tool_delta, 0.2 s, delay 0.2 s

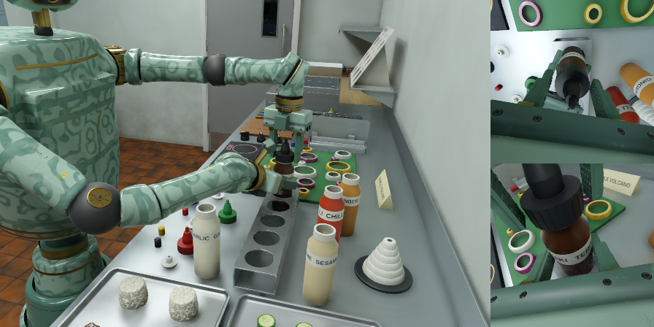R 112 420 867, 64 40 65, 71 1 -70, 52. L 110 344 865, 0 100 0, 86 0 -50, 57. Base. Camera 1387, 1 39 92, 100 -2 0

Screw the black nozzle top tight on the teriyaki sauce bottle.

R500500501500500500495 L500499500501500401500 B500500500
